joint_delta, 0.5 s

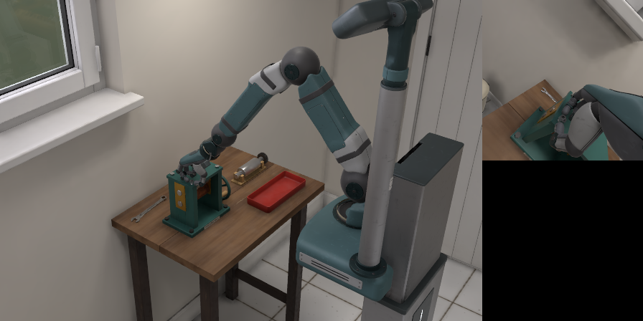R joints -5 30 115 -2 0, 605 67 182, 0 0 -100, 100 9 0, 9, tips 18 30 106, 18 64 107, 6 43 74. Torso joints 658. Base. Camera -523 1267 1266, 52 -67 -52, -79 -62 0

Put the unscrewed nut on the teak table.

R497502496500440501t499501500i500500500m500500500 B500500500
